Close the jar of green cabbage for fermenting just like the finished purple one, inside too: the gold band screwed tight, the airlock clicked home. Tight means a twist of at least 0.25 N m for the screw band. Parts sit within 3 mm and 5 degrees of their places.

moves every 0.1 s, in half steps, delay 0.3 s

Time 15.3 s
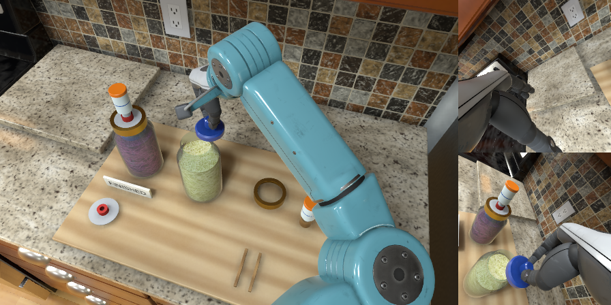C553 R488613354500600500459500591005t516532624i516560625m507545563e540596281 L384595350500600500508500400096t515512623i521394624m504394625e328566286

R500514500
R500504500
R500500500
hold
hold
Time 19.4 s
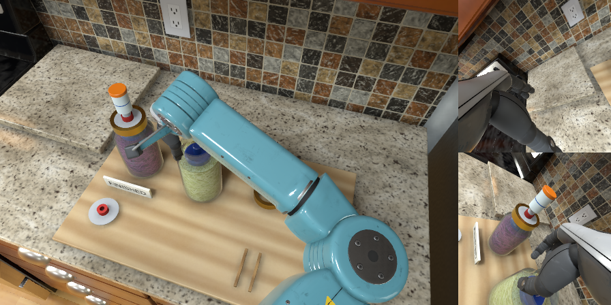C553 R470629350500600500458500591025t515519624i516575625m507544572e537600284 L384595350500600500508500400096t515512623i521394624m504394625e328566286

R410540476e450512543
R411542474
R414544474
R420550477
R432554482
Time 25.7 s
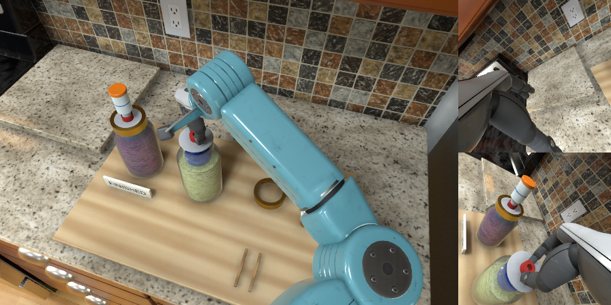C553 R484623354500600500458500591009t515529624i515562626m507545563e540599281 L384595350500600500508500400096t515512623i521394624m504394625e328566285

R499504501
R499508501
R500510500
R501510499
R500508500
R500506500
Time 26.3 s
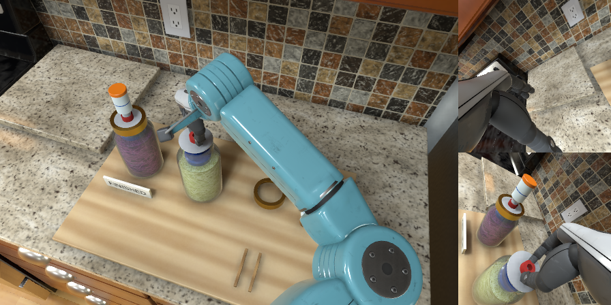C553 R484624354500600500458500591009t515529624i515562626m507545563e540599281 L384595350500600500508500400096t515512623i521394624m504394625e328566285

R500506500
R500504500
hold
hold
Rt501507498i501493498
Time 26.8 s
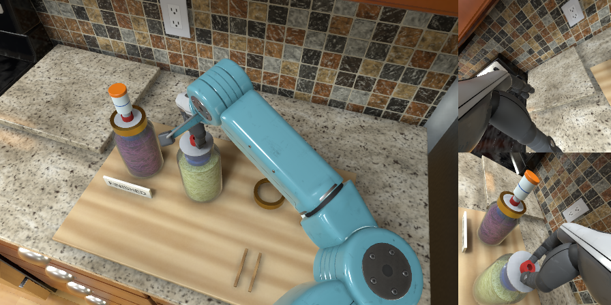C553 R484626354500600500458500591009t515529624i515562626m507545563e540600281 L384595350500600500508500400096t515512623i521394624m504394625e328566286

Rt500501500i500500501
Rt500499500i500501500
Rt500499500i500502500
Rt500498500i500502499
Rt500497500i500503500
Rt500495500i500507500m500500503
Rt500497500i500508500m500499504
Rt500499500i500507500m500498508
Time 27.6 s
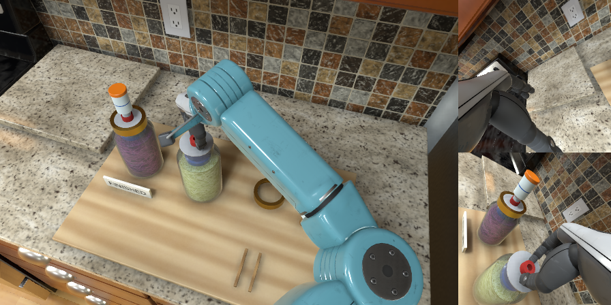C553 R484626354500600500458500591014t515526624i515564625m507545563e540600281 L384595350500600500508500400096t515512623i521394624m504394625e328566286

Rm500499507
Rm499500506
R500500500
R500496500
R500488500i499500500m500501501
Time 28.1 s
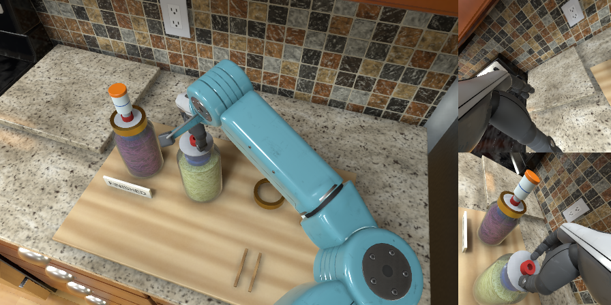C553 R484626354500600500458500591019t515523625i515572625m507543571e540600281 L384595350500600500508500400096t515512623i521394624m504394625e328566285

R506476500500498500500t500496500i499503500
R514464497500494500500i500502500m500500501
R538466494500486500500t500494500i500504500
R571484490500476500500t500493500i500505500
R592502486500468500500t500495500i500503500
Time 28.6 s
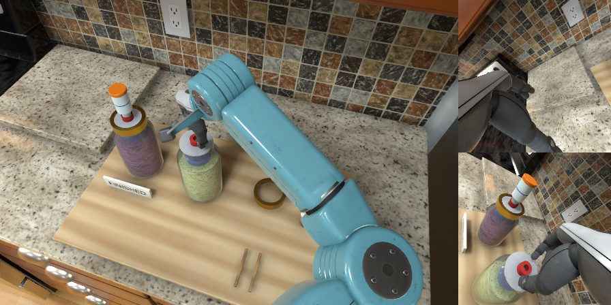C553 R485623354500600500457500590022t515522625i515574625m506544574e540600281 L384595350500600500508500400096t515512623i521394624m504394625e328566286

R594514485500464500500t500492500i500507500
R587522486500462500500t500497500i500503500
R577532487500462500500t500493500i500508500
R567544488500464500500t500497500i500503500
R558552491500464500500t500492500i500507500
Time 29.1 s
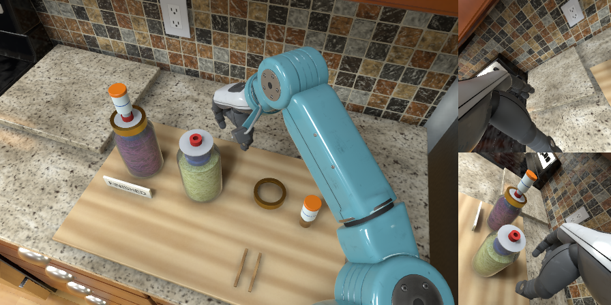C553 R504621351500600500436500577035t515512625i515581626m506543574e545599273 L385595350500600500508500400096t515512623i521394624m504394625e328566286

R547562494500462500500t501496500i500503500
R537572495499462499500t501492500i500508500
R526580495500464497500t500490500i500510500
R517582497501466499500e490518515
R508576500500472500500
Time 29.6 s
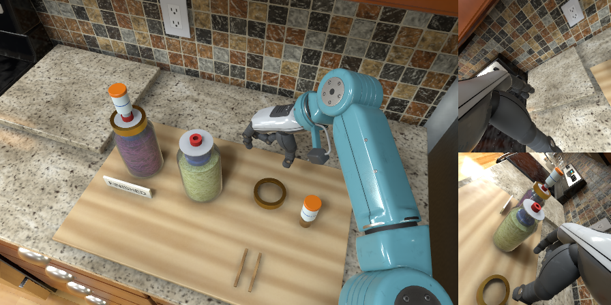C553 R521637348499600500412500548048t515504625i515590626m506543574e546604271 L384595350500600500508500400096t515512623i521394624m504394625e328566285

R503560500500480500500
R500540500499486499500
hold
hold
hold
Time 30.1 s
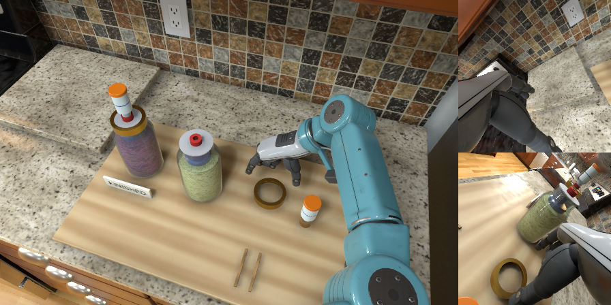C553 R523653348499600500404500528061t514495625i515599626m506543574e544608275 L384595350500600500508500400096t515512623i521394624m504394625e328566286

hold
Rt501499500i501501500m500500504
Rt501497499i504504499m499505522
Rt500495499i507506499m499529544
Rt500494499i507506499m500552543
Rt500495499m501555526
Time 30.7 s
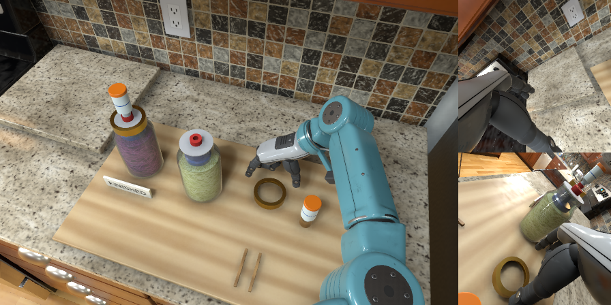C553 R523654348500600499403500526062t515495625i515599626m506543577e543609276 L385595350500600500508500400096t515512623i521394624m504394625e328566285

Rm501533506
Ri501500500m501516500
hold
R500504500t500503501i500497501m500496500
R501520499t500505501i500495501m500495500
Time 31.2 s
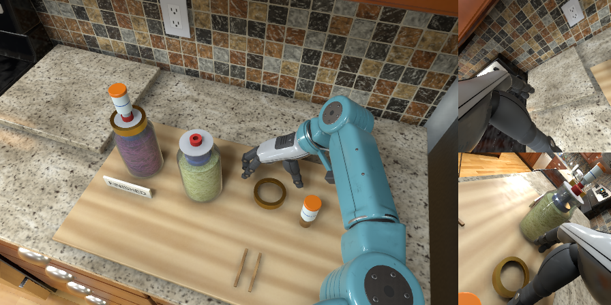C553 R523654348500600499403500526096t515488623i523606624m506601625e543609276 L384595350500600500508500400096t515512623i521394624m504394625e328566286

R501538499t500504501m500495500
R500550500503500500500t500505501i500495500m500497500
R500554500t500504501i500499500m500498500
R500546500t500511502i500496501m500495500
R500534500t500501500i500499500m500499500
